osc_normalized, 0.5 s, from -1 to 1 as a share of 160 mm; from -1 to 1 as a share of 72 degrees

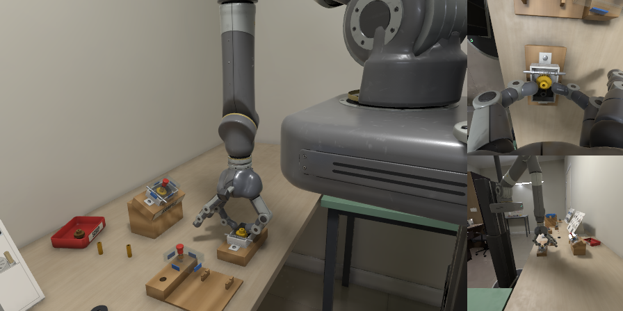R 413 -127 61, 0 2 -100, 99 13 0, 23, tips 0 -25 158, 30 117 163, 0 22 160, -30 117 163. Base. Camera -21 499 512, 55 -77 -31, -82 -57 -3

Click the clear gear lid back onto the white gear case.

[0.001, 0.000, 0.109, 0.000, 0.000, 0.000, -0.18, 0.000, -0.222, 0.111, 0.000, 0.016, -0.014, 0.000, 0.209, 0.105, 0.000, 0.019, -0.016, 0.000, 0.000, 0.000]
